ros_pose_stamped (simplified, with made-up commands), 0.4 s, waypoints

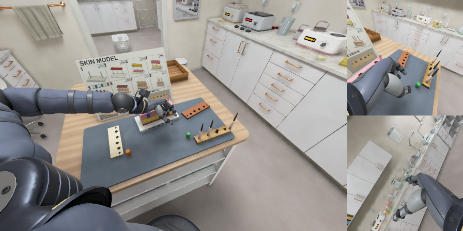R 375 -475 523, 98 -20 0, -20 -97 -11, 96, tips 15 -12 123, 21 106 124, 4 106 125, -13 107 122, -28 104 102. L 482 203 122, 4 -71 -70, -100 -6 0, 20, tips 15 -22 124, 15 -71 125, 6 -43 74, -10 -40 66, -21 -39 59. Base. Head 25 47. Camera 123 33 558, 62 29 -73, 42 -91 0
right_pose: {position: {x: 0.3748, y: -0.4746, z: 0.5229}, orientation: {x: 0.698, y: -0.110, z: 0.707, w: 0.030}}
right_gripper: {position: 0.0960}
right_thumb: {thumb_x: 0.0149, thumb_y: -0.0120, thumb_z: 0.1231}
right_index: {index_x: 0.0211, index_y: 0.1057, index_z: 0.1242}
right_middle: {middle_x: 0.0039, middle_y: 0.1063, middle_z: 0.1253}
right_ring: {ring_x: -0.0125, ring_y: 0.1067, ring_z: 0.1216}
right_little: {little_x: -0.0281, little_y: 0.1044, little_z: 0.1022}
left_pose: {position: {x: 0.4818, y: 0.2026, z: 0.1224}, orientation: {x: 0.670, y: -0.633, z: 0.282, w: 0.267}}
left_gripper: {position: 0.0201}
left_thumb: {thumb_x: 0.0151, thumb_y: -0.0224, thumb_z: 0.1240}
left_index: {index_x: 0.0149, index_y: -0.0715, index_z: 0.1251}
left_middle: {middle_x: 0.0061, middle_y: -0.0435, middle_z: 0.0743}
left_ring: {ring_x: -0.0096, ring_y: -0.0404, ring_z: 0.0661}
left_little: {little_x: -0.0214, little_y: -0.0394, little_z: 0.0593}
base: {forward: 0.0000, left: 0.0000, turn_left: 0.000}
head: {pan: 0.431, tilt: 0.814}

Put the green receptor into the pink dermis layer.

right_pose: {position: {x: 0.3748, y: -0.4742, z: 0.5231}, orientation: {x: 0.698, y: -0.110, z: 0.707, w: 0.030}}
left_pose: {position: {x: 0.4837, y: 0.1560, z: 0.0588}, orientation: {x: 0.699, y: -0.599, z: 0.296, w: 0.256}}
left_gripper: {position: 0.0196}
left_thumb: {thumb_x: 0.0152, thumb_y: -0.0223, thumb_z: 0.1240}
left_index: {index_x: 0.0147, index_y: -0.0711, index_z: 0.1251}
left_middle: {middle_x: 0.0057, middle_y: -0.0436, middle_z: 0.0745}
left_ring: {ring_x: -0.0096, ring_y: -0.0405, ring_z: 0.0655}
left_little: {little_x: -0.0213, little_y: -0.0394, little_z: 0.0593}
head: {pan: 0.428, tilt: 0.814}
